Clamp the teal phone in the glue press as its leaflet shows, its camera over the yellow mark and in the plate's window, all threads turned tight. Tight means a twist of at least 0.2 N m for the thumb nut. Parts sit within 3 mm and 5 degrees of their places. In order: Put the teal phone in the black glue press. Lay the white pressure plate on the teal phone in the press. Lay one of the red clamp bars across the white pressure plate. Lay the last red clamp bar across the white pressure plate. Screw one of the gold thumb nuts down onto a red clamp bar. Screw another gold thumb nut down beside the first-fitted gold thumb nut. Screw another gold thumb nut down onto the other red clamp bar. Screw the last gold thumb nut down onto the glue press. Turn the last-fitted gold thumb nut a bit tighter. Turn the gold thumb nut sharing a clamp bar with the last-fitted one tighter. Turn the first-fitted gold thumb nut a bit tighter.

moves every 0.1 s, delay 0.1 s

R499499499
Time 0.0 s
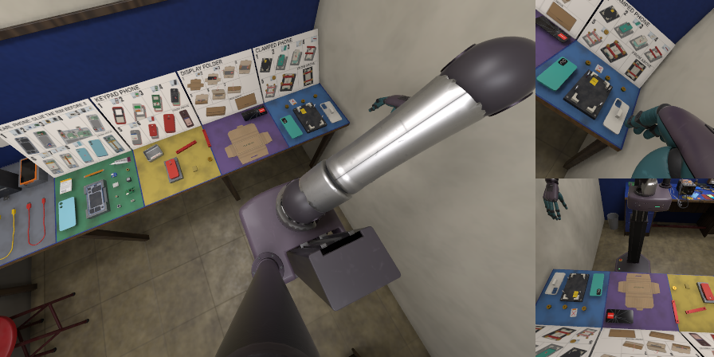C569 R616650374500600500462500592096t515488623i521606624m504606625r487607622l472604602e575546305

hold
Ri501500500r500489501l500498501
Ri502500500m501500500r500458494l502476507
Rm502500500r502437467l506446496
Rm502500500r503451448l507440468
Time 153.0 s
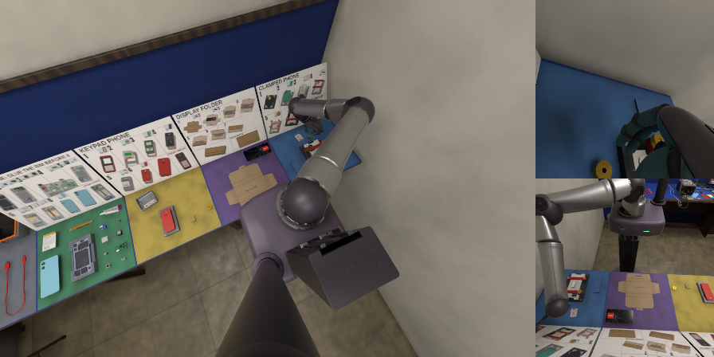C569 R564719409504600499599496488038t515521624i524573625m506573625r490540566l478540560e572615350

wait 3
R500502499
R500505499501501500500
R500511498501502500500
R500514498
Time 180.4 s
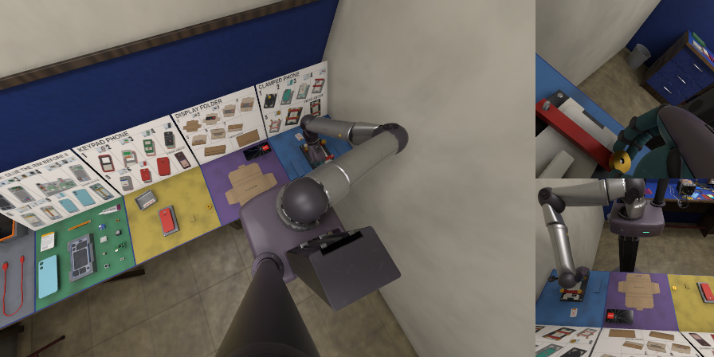C569 R565718359502600496532496405017t515532624i524564625m505563625r490543556l478542550e596622325

R501499499500568500500
R500499499500568500500
R500499499501568500500
R500499498501568500500t501509497i499495498m501496498e519516441
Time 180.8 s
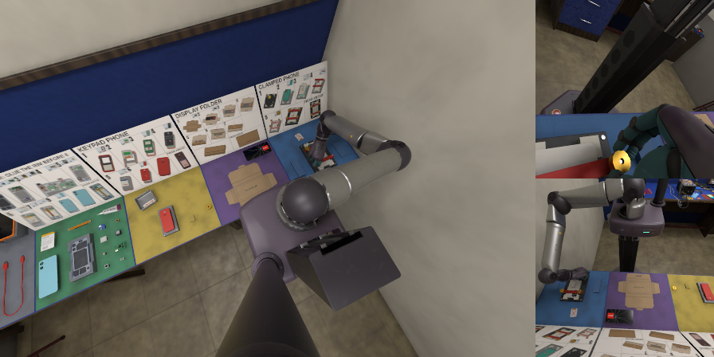C569 R565718359499600496455496411017t515532624i524564625m505563625r490543556l478542550e601629312

R500499498501562500500
R500499498501552500500
R499499499500529500500t501505499i499498500m500498499
R499499500500501501500t501500500i500500501m499500500
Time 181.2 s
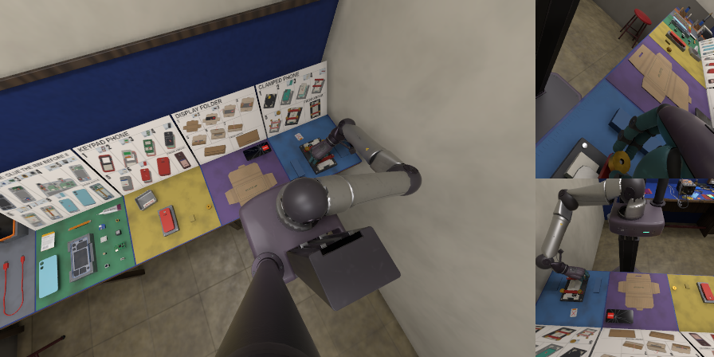C569 R565718359497600498408497461018t515531624i524563625m506563625r490543556l478542550e606632295

R499499500500472501500t501498500i500502500m499502500
R499499501500448501500t501497500i500504500m500504500
R499499501500434500500t500492500i500510500m500510500r500499502l500499501e483488560
R498500500500427500500t499491500i500508500r500496504l501498505
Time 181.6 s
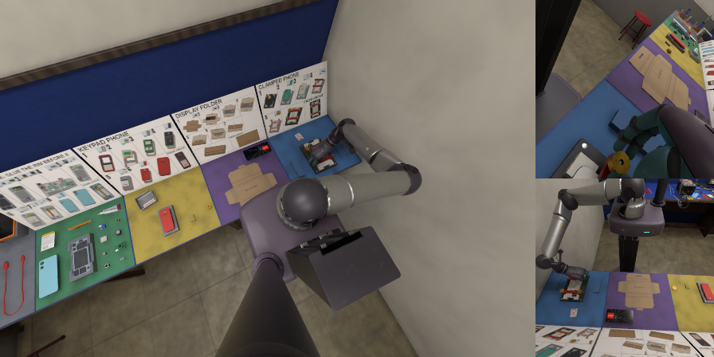C569 R565718359497600498425496434024t516527624i524567625m506567625r490543556l478542550e603630307

R498500499499425499500t499494500m500505500r500499505l500498504
R498499499499424499500m501501500r500499503l500500504e479480547
R498499499499423499500r500501504l500499504
R498499499500423500500i499500500l501499504
